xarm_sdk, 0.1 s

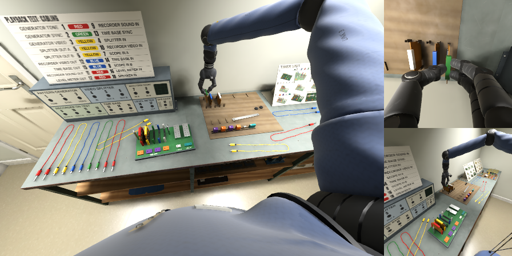R 913 -216 135, 0 0 -100, -2 100 0, 5, tips 0 -14 175, 15 14 178, -15 14 178. Base. Head -7 52. Camera 133 -14 712, 61 -7 -79, -12 -99 0
arm.set_servo_cartesian([912.6, -215.6, 134.8, -179.9, 0.0, -179.1])
arm.set_gripper_position(28)
arm.move_thumb(0.0, -14.0, 175.5)
arm.move_index(15.2, 13.5, 177.7)
arm.move_middle(-15.2, 13.6, 177.7)
base.move(0.0, 0.0, 0.0)
head.move(-7.0, 51.8)

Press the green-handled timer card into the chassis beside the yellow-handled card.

arm.set_servo_cartesian([898.5, -197.3, 162.1, -179.7, -0.3, -179.1])
arm.set_gripper_position(0)
arm.move_thumb(0.0, 19.9, 154.6)
arm.move_index(15.2, -14.8, 163.0)
arm.move_middle(-15.2, -14.7, 163.0)
base.move(0.1, 0.1, 0.0)
